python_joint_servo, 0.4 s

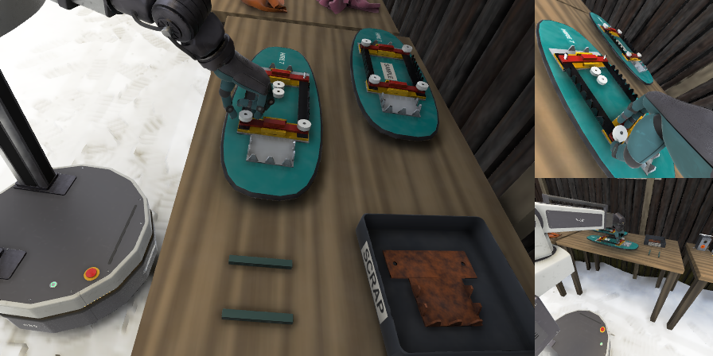R joints 15 83 45 25 -54 -46, 649 -85 924, -1 -2 -100, 93 36 -1, 32, tips 15 24 122, 24 71 123, 6 71 123, -9 31 78, -18 32 70. Torso joints 692. Base. Camera 705 -640 1338, 1 68 -73, 99 10 10
arm.servo_j([0.262, 1.444, 0.045, 0.429, -0.950, -0.796])
arm.gripper.move(0.032)
arm.move_thumb(0.015, 0.024, 0.122)
arm.move_index(0.024, 0.071, 0.123)
arm.move_middle(0.006, 0.071, 0.123)
arm.move_ring(-0.009, 0.031, 0.078)
arm.move_little(-0.018, 0.032, 0.070)
torso.move(0.692)
base.move(0.000, 0.000, 0.000)

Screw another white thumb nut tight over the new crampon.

arm.servo_j([0.323, 1.462, 0.140, 0.644, -1.511, -1.673])
arm.move_thumb(0.015, 0.025, 0.122)
arm.move_index(0.024, 0.070, 0.123)
arm.move_ring(-0.009, 0.031, 0.077)
